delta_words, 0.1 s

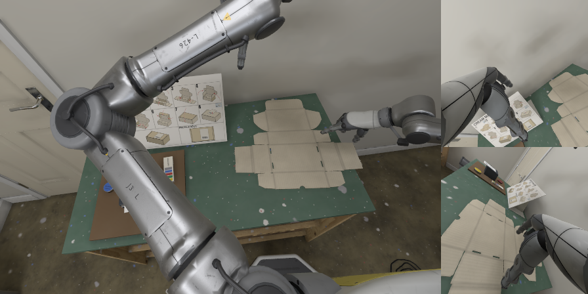R 407 688 469, -13 98 15, -94 -17 30, 74, tips 9 -10 133, 17 112 134, 6 47 80, -11 43 71. L 33 333 514, 0 100 0, 4 0 -100, 74, tips 9 10 133, 16 -112 134, 7 -47 80, -11 -43 72. Base. Camera 823, -5 84 54, 100 6 0

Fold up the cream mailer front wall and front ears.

R right 3 down 12 near 18 tipnear 5 cw 1 tipright 1 close 1t500500500i500500500m500500500r500500500 L tipaway 0t500500500i500500500m500500500r500500500
